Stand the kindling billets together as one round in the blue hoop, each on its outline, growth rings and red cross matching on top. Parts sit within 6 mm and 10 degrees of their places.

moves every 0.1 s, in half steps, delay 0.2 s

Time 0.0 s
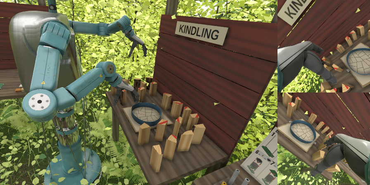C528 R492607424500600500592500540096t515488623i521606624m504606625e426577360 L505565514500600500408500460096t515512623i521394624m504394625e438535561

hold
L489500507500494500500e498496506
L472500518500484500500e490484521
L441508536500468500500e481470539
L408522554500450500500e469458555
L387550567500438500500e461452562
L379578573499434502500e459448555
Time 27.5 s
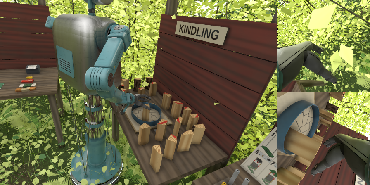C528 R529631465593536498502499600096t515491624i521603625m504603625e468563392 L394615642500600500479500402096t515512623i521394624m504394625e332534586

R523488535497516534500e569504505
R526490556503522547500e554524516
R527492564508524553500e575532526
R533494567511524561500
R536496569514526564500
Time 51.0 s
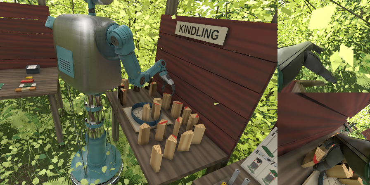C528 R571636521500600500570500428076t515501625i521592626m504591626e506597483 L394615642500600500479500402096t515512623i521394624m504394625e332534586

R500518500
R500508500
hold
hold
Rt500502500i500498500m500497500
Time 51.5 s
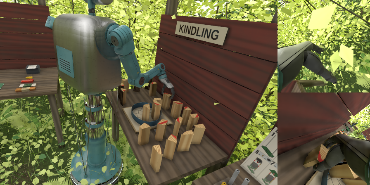C528 R571642521500600500570500428076t515501625i521592626m504591626e506598483 L394615642500600500479500402096t515512623i521394624m504394625e332534586

Rt500508500i500493500m500492500
Rt500511500i500489500m500488500
Rt500511500i500489500m500488500
Rt500510500i500489500m500496500
Rt500503500i500500499m500499499
Rt500511499i500497499m500497498
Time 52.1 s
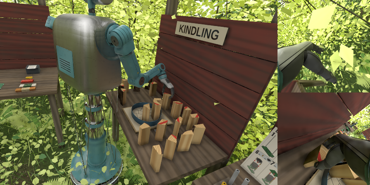C528 R571642521500600500570500428059t515508625i521582626m504582626e506598483 L394615642500600500479500402096t515512623i521394624m504394625e332534586

Rt501518498i500492499m500494498
R498496499t501519499i500490500
R495478496500490500500t501519498i500487499m501490499
R491454492500476500500t500519498
R483416486501456498500
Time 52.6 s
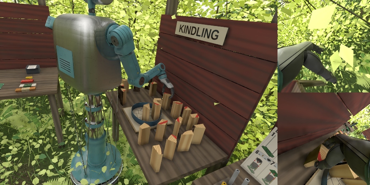C528 R570641521500600500570500429058t516510625i521583625m504583625e506598483 L394615642500600500479500402096t515512623i521394624m504394625e332534586

R474386478500438500500e508516428
R467370475500428500500e523508426
R465374473499422502500e532498433
R467398475499420502500e530492433
R467428475500420500500e524492431
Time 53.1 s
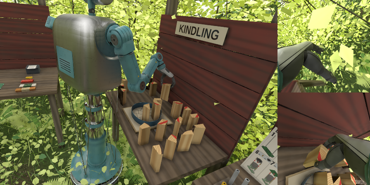C528 R563612516500600501598500478058t515510625i521582625m504583626e509601465 L394615642500600500479500402096t515512623i521394624m504394625e332535586

R467462475500422500500e509494421
R468486473500422500500e498494412
R468498473500422500500
R467500475500422500500
R467500475500422500500
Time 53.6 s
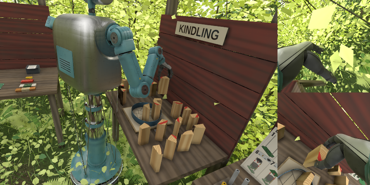C528 R554603509501600500587499549058t515510625i521582625m505583626e510599444 L394615642500600500479500402096t515512623i521394624m504394625e332534586

R467500475499422502500
R467500475499422502500
R468500476502422501500t502520498e507470445
R468500476502422501500e510470456
R467500475500420500500e517470467
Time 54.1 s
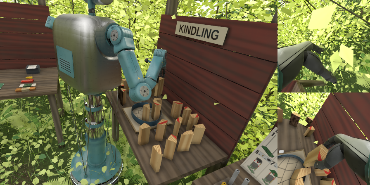C528 R545603502501600500533499594058t515510625i521582625m505583626e511591425 L394615642500600500479500402096t515512623i521394624m504394625e332534586

R467500475500420500500e523470475
R467500475499422502500e528472482
R467500475499422502500e532472490
R467500475500422500500e535472495
R467500475500420500500e537474502
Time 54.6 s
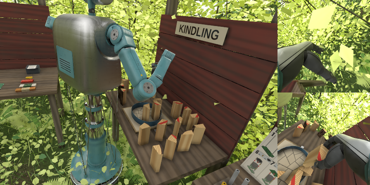C528 R537603496500600501469500595058t516510625i521582625m505582626e515585419 L394615642500600500479500402096t515512623i521394624m504394625e332534586

R465500476498420499500e547460497
R467498475498422499500e552448494
R467500475499422502500e556438495
R467506475499422502500e558432502
R468514476500424500500e548448511
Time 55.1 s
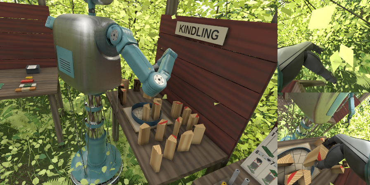C528 R528603489501600501413500550058t516510625i521582625m505582626e526575417 L394615642500600500479500402096t515512623i521394624m504394625e332534586

R471538478500432500500e530476517
R476562482500444500500e512504520
R485580487500464500500e494526516
R492584494500482500500
R497568497
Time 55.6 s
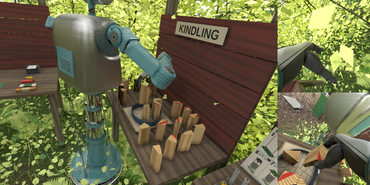C528 R521613484501600500400501491058t516510625i521582625m505582626e536566420 L394615642500600500479500402096t515512623i521394624m504394625e332534586

R499542502
R499520502
Rt500520498
R501500498500500500500
hold
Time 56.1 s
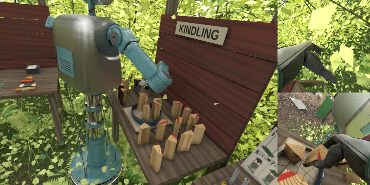C528 R520626483500600500401500487058t516510625i521582625m505582626e533572422 L394615642500600500479500402096t515512623i521394624m504394625e332535586

R502498501
hold
hold
hold
R497502500
R497506500501500498500
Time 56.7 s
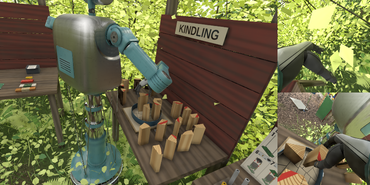C528 R520626483500600500401500487058t516510625i521582625m505582626e533572422 L394615642500600500479500402096t515512623i521394624m504394625e332535586

R497516500
R499524502
R500532500
R500536500
R500536500
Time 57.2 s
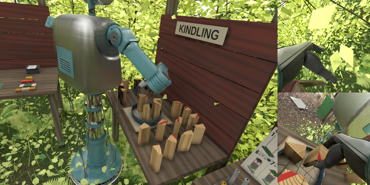C528 R520630484501600501401501487058t516510625i521582625m505582626e531574422 L394615642500600500479500402096t515512623i521394624m504394625e332535586

R499532502
R497522500
R500514500
hold
hold
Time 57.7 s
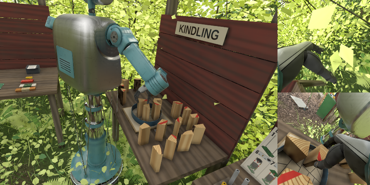C528 R520638484501600501401501487058t516510625i521582625m505582626e529577423 L394615642500600500479500402096t515512623i521394624m504394625e332535586

hold
Rt500510499i500494499m500496499
R500500500t500499500i500499500m500499500
R500498500i500501500m500501500
R500494500t500499500i500502500m500502500
R500480500t500499500i500503500m500503500
R500466500t500498500i500503500m500503500
R500460500t500496500i500505500m500505500
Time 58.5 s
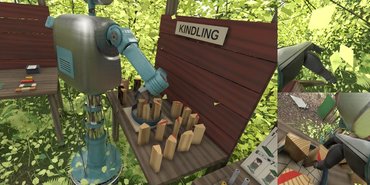C528 R520637484501600501401501487062t516507625i522584625m504584626e530577423 L394615642500600500479500402096t515512623i521394624m504394625e332535586

R500462500t499497500
R500476500t499499500
hold
hold
hold
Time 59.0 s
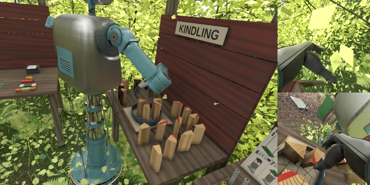C528 R520629484501600501401501487070t515504625i522589625m504589626e532573422 L394615642500600500479500402096t515512623i521394624m504394625e332535586

hold
R500498500e498506499 L500498500e497506497
Re503510497 Le495514493
Re507514498 Le492524491
Re510516498 Le490530487
Re511518496 Le490534487
Re513520497 L500498500e490538487
